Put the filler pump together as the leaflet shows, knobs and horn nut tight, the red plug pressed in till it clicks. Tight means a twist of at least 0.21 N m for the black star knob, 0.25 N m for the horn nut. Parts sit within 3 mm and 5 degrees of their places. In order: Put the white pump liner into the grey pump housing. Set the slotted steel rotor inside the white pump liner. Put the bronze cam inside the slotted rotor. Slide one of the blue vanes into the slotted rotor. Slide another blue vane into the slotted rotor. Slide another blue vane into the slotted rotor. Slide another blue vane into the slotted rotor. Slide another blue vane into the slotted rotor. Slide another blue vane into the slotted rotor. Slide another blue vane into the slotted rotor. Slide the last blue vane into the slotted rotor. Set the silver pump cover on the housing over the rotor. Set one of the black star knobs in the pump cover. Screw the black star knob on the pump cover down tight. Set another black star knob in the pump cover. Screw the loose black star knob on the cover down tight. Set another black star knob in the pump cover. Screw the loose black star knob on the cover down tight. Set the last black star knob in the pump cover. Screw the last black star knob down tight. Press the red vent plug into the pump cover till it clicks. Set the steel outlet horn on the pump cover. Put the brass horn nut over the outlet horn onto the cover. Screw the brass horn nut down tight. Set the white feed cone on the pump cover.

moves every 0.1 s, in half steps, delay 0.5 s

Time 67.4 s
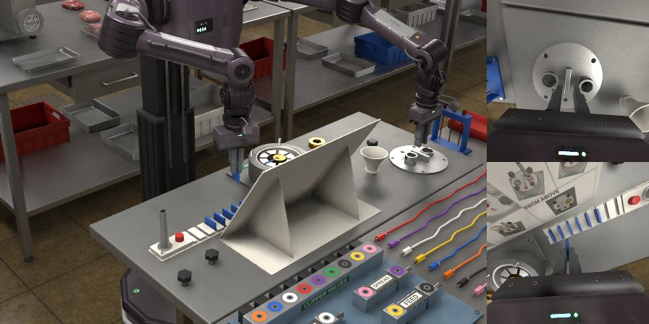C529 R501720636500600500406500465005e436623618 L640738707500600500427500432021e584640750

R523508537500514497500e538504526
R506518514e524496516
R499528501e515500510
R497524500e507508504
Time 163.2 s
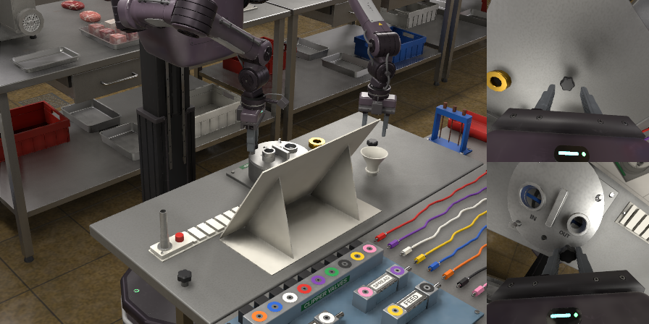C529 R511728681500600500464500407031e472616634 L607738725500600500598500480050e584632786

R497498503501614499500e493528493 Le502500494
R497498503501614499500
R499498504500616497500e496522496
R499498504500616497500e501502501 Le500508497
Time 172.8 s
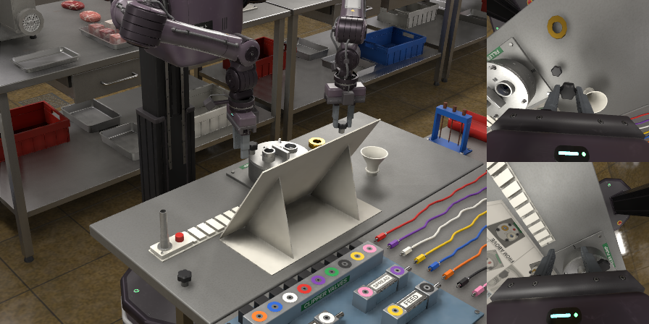C529 R500718648500600500454500589051e440616619 L571720695500600500598500519030e586626763

R460498379499426501500e467522498 L485504490
R462498380497426500500e486518498
R460498382497426500500e497516497
R460496379497426500500e511514497
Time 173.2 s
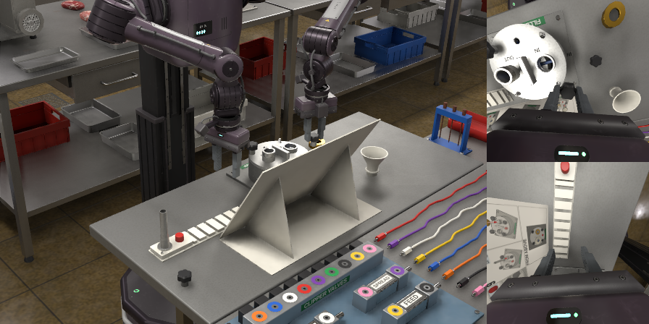C529 R491718620501600500414500550051e424614619 L552722680500600500591499540030e582626742

R460498379497426500500e527518494 L500500503
R462500380497426500500e544522493
R465518392499432501500e559530494
R470538410499444501500e572546494
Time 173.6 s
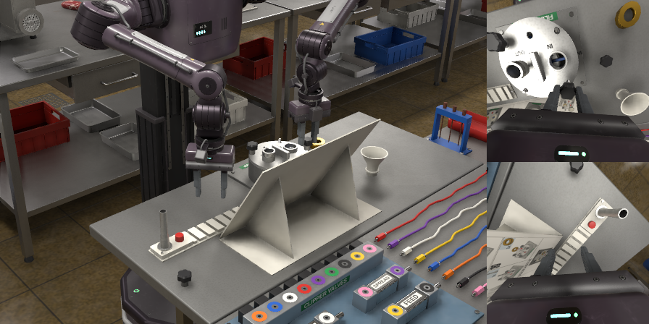C529 R483718596500600501400500504051e419617619 L550722678500600500591500542030e581627740

R482562439499460499500e566568497
R491578465499474499500e563576508 L499498504500498500500
R495568488e553562507 L499498504
R500542500497496500500
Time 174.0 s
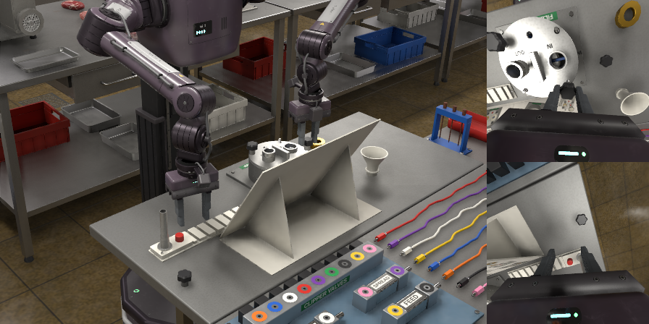C529 R474719568500600500413500450051e422621618 L550722678500600500591500542030e581627740

R499518507
R499502507
hold
hold
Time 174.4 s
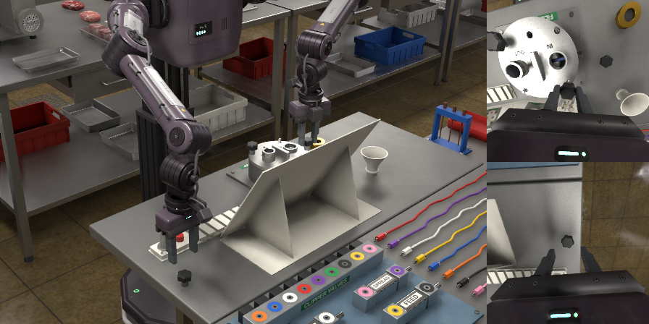C529 R470734555500600501429501429051e435633618 L550722678500600500590500543030e581627740

hold
hold
R501498508
R501496511 L502500507
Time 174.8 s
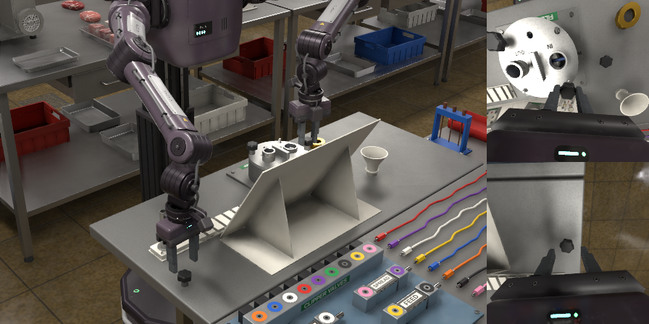C529 R470738555500600500430500429051e438637618 L550722678500600500590500543030e581627740

hold
hold
hold
L500504503
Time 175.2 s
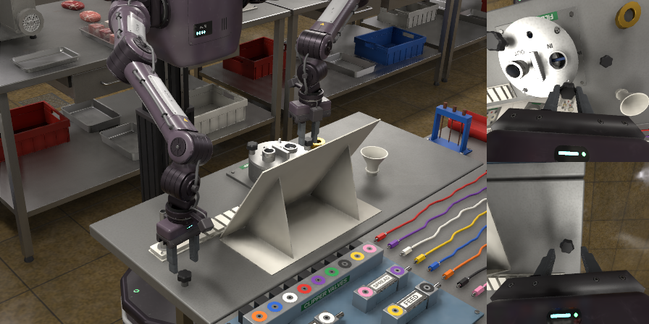C529 R470738555500600500430500429051e438638618 L550722678500600500590500543030e581627740

L500508503
L500512503
L500514503
L499514501
L500512503
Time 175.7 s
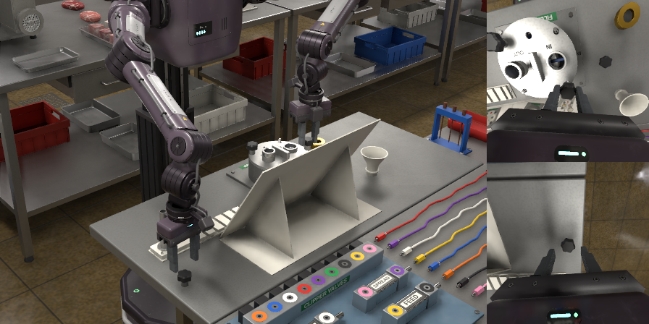C529 R470738556500600500430500429051e437637618 L550723679500600500590500543030e581627740

hold
hold
hold
L500504503499550499500
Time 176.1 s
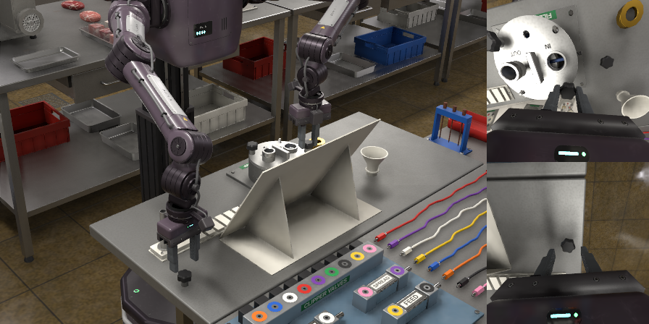C529 R470738556500600500430500429051e437637618 L550725679500600500590500543030e581629740

L500504503499600499500e495484490
L500504503500614500500
L502504504500616500500e494474489
L502504504500616500500
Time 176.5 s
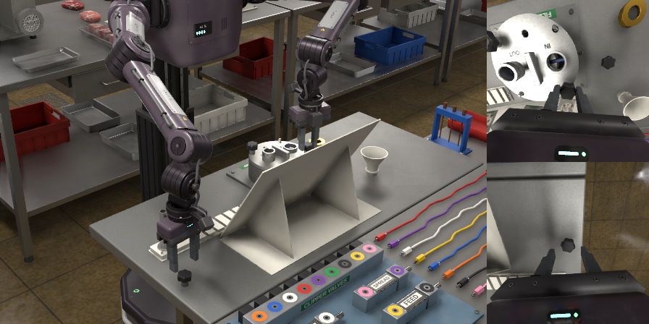C529 R470738556500600500430500429051e437637618 L550727679500600500590500543030e581629739

L502504504501616499500
L502504504500618500500e491474486
L502504504500618500500
L502504504500616497500
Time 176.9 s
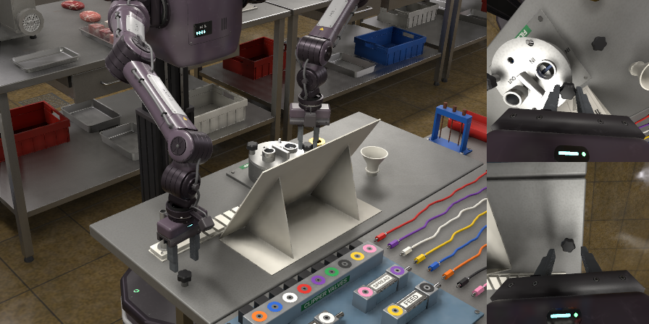C529 R470738556500600500430500429051e437637618 L550727679500600500597500474030e580624738

L502504504499616499500e485474481
L502504504500616500500
L503504503499616499500e492490491
L503504503499618499500e497498495
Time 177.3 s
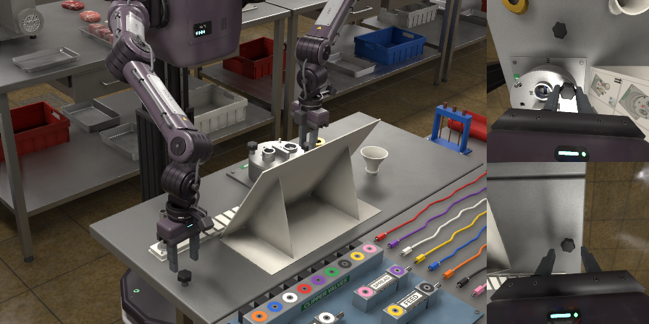C529 R470738556500600500430500429051e437637618 L550727679500600500551500414030e579620736

L503504503499616499500e500504497
L501504501499616499500e501506499
L501504501500618500500e500504497
L501504501500618500500e498500496
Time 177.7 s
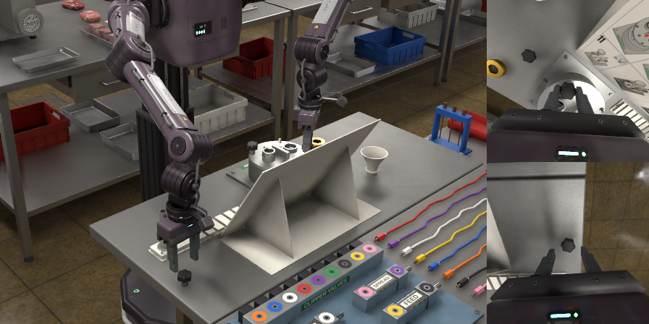C529 R470738556500600500430500429051e437637618 L550727679500600500466500406030e577614734

L501504501499616499500e498500496
L501504501499616499500e501506499
L501504501500616500500e500502497
L500504503500616500500e500504497
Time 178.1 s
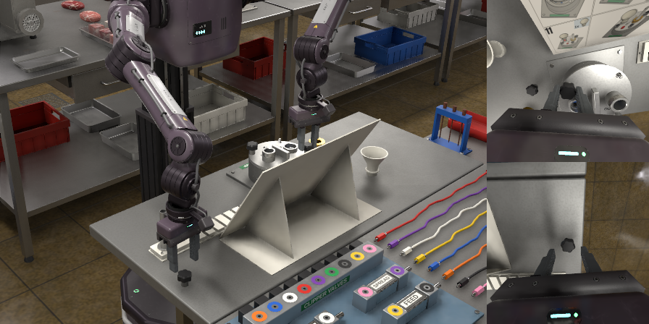C529 R470738556500600500430500429051e437637618 L550727679500600500402500478030e576613734

L500504503499618499500e500504497
L500504503500618500500e498506493
L500504503500608500500
L500504503499568499500
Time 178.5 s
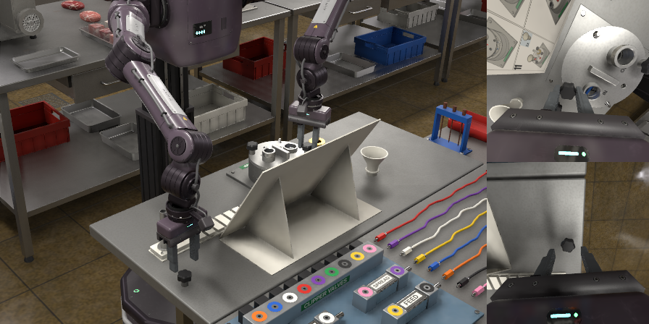C529 R470738556500600500430500429051e437637618 L550727679500600500415500553030e576613734

hold
hold
hold
L500504503500502500510
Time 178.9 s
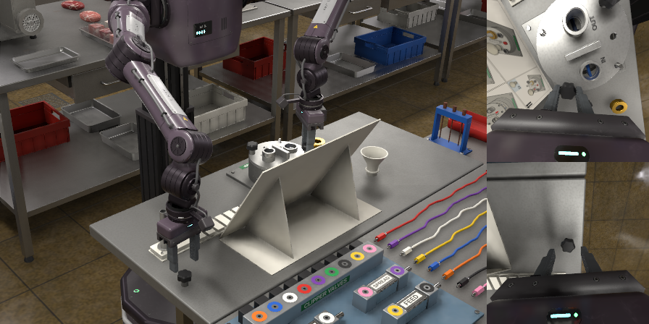C529 R470738556500600500430500429051e437637618 L550727679500600500488500599030e576613733

L500504503500494500509
L500504503500452500500
L500504503500406500500
L500504503499388501500
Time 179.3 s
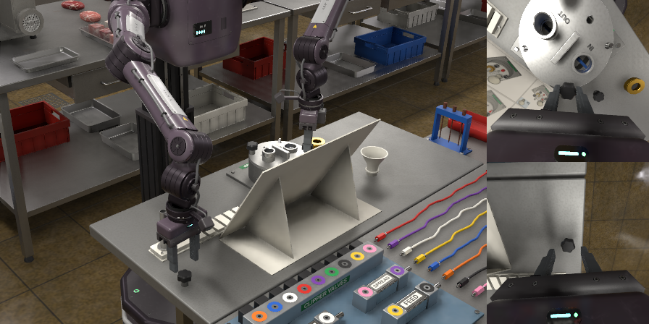C529 R470738556500600500430500429051e437637618 L550727679500600500518500598030e575611733

L500500503500386500500
L499498504500384500500
L499498504499384499500
L500498503499384499500e504522504
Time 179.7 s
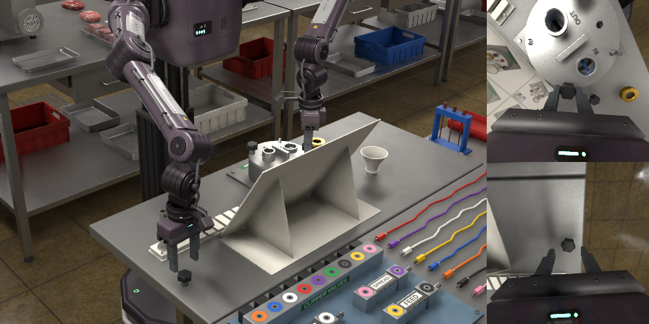C529 R470738556500600500430500429051e437637618 L550727679500600500492500600036e576613733

L500498503500386500500
L500500503500386500500
L500500503500384500500
L500500503499384501500
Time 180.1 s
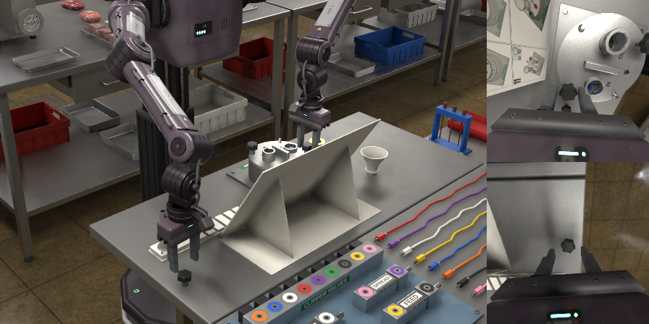C529 R470738556500600500430500429051e437637618 L550727679500600500412500548039e580622737

L500498503497386500500
L499498504500386500500e501520501
Re513508503 L499500504500384500500e498510496
L500500503500384500500e498502493
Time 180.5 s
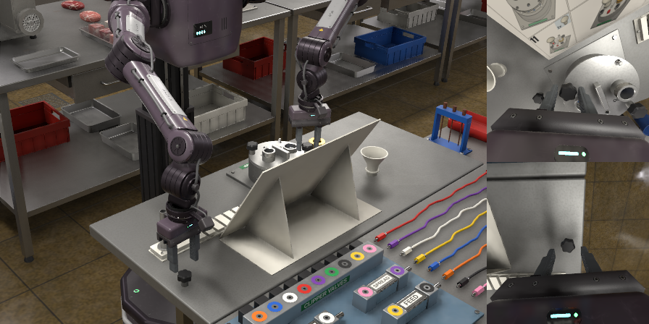C529 R470738556500600500430500429051e437637618 L550727679500600500404500472039e581626738

L500500503500386500500
Re511508502 L500500503500386500500e498500496
L500498503500384500500e498494496
L500496503500384500500e498498496
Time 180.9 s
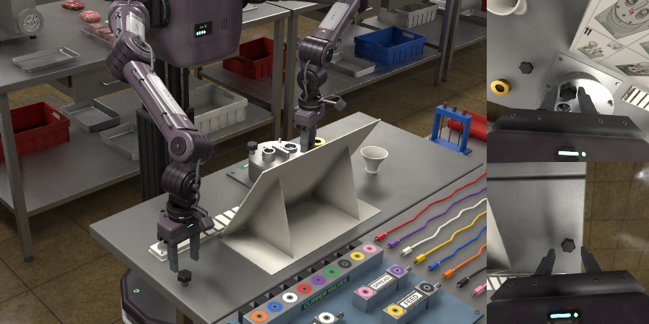C529 R470738556500600500430500429051e437637618 L550727679500600500461500408039e582631740

L499500504499386501500e500500497
L499500504499386501500
L500498503500384500500e500502494
L500498503500384500500e498494490
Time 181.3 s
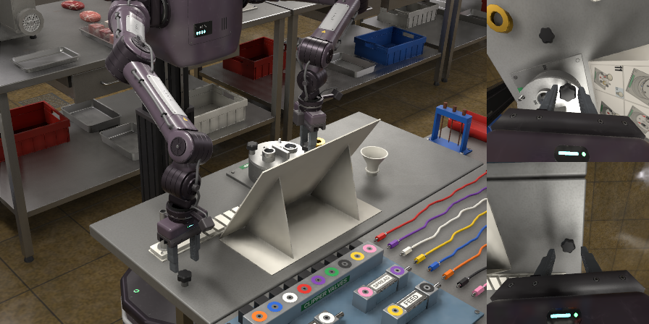C529 R470738556500600500430500429051e437637618 L550727679500600500556500417039e582631740

L500498503500394500461
L500500503500434500500
L500500503500484500500
L500498503500546500500
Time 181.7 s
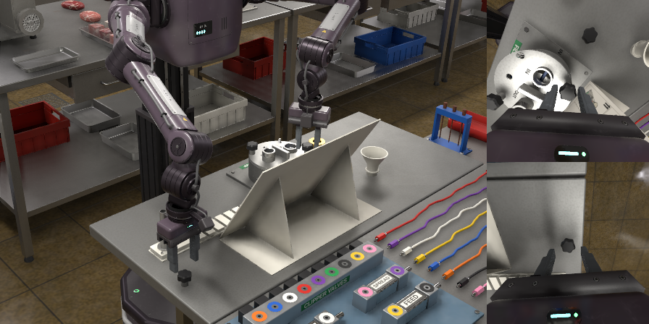C529 R470738556500600500430500429051e437637618 L550727679500600500598500480039e582632741

L500498503500594500500e498480490
L500498503500612500500
L500498503500616500500
L500498503500616500500e495478490
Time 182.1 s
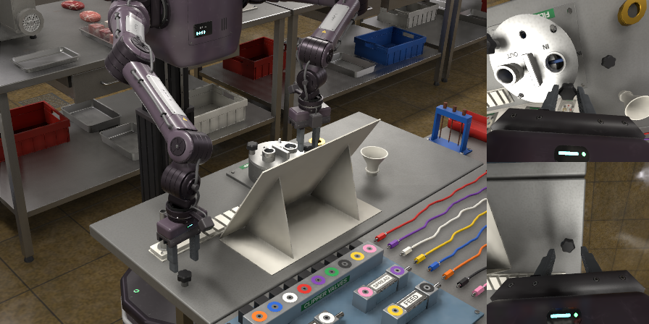C529 R470738556500600500430500429051e437637618 L550727679500600500591500541031e582633740

L500498503500614500500
R499496504 L502498504500614500500e494472489
L502498504500616500500
L502498504500616500500
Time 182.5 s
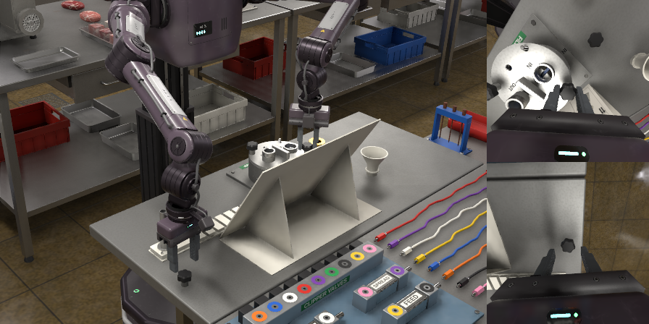C529 R470738556500600500430500429051e437637618 L550727679500600500596500473030e581630739

L500498503500614500500e491476486
L500498503501614499500
L500498503500616497500e486468482
L500498503500614500500
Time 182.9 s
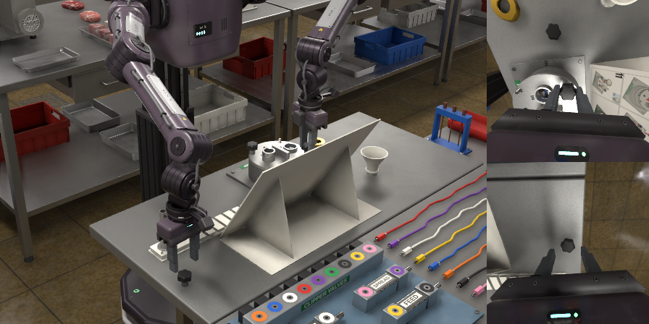C529 R470737556500600500430500429051e437637618 L550728679500600500540500408030e580624738

L500498503501614499500
L500498503499616499500e492490491
L500498503499616499500e498504496
L500498503499616499500e498502496
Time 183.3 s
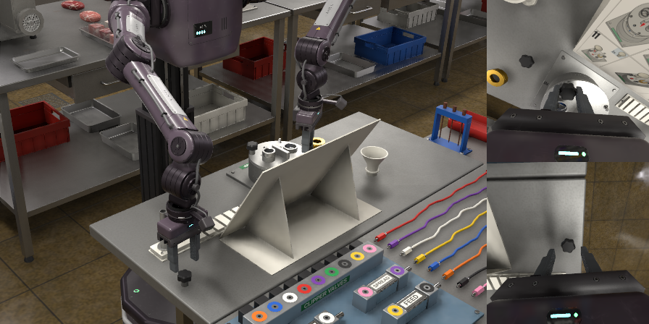C529 R470738556500600500430500429051e437637618 L550728679500600500454500411030e579619736

L500498503499614499500e498504496
L500498503499614499500
L500498503499616499500e497502495
L500498503499616499500e498504496
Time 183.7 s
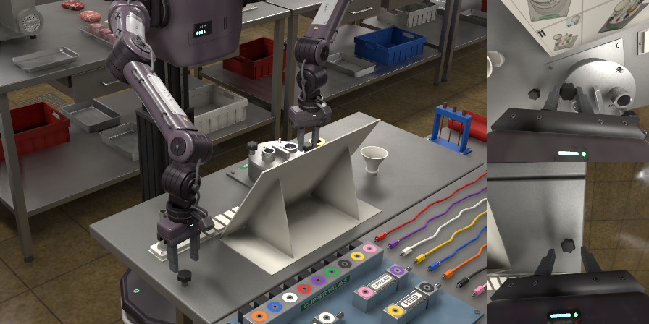C529 R470738556500600500430500429051e437637618 L550728679500600500402500479030e576614733

L500498503499614499500e500506497
L500498503499616499500
L500498503499608499500
L500498503499566499500
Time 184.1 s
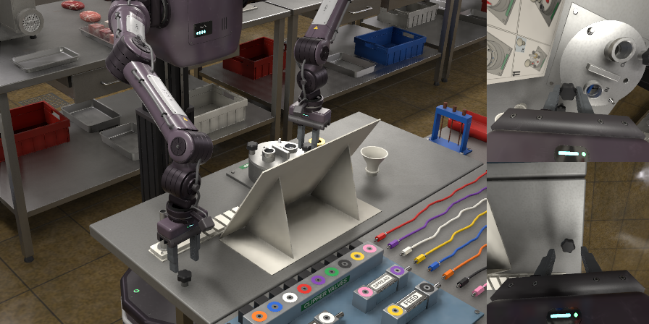C529 R470738556500600500430500429051e437637618 L550728679500600500430500571030e576613733

hold
hold
hold
L500498503499502499510
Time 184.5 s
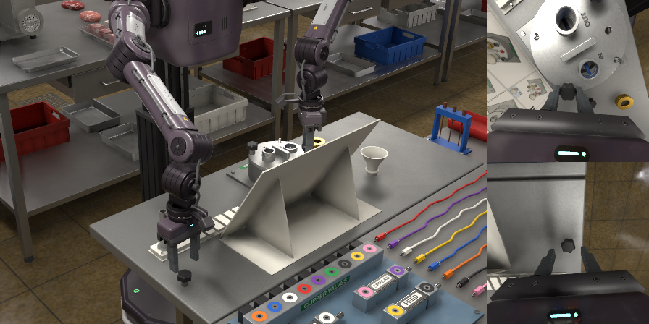C529 R470738556500600500430500429051e437637618 L550728679500600500508500600030e575611732

L500498503499494499509
L500498503499450499500
L500498503500406500500
L502500504499388501500
L502500504499386499500
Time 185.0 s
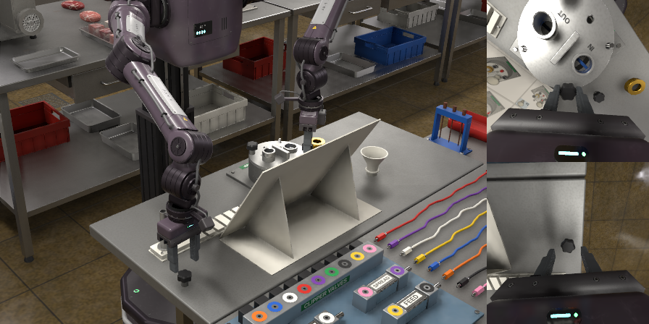C529 R470738556500600500430500429051e437637618 L550728679500600500518500598030e575611732

L500500503500386500500
L499500501500386500500
L500500503500384500500e506524505
L500498503499384499500
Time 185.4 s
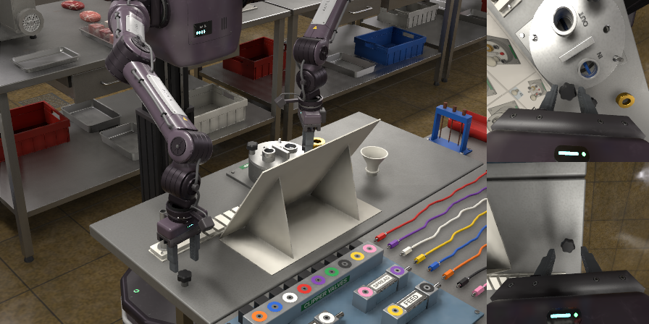C529 R470738556500600500430500429051e437637618 L550727679500600500481500598039e576614733

L499498504499386499500
L499500504499386501500
L500500503499384501500
L500498503500384500500e501520501
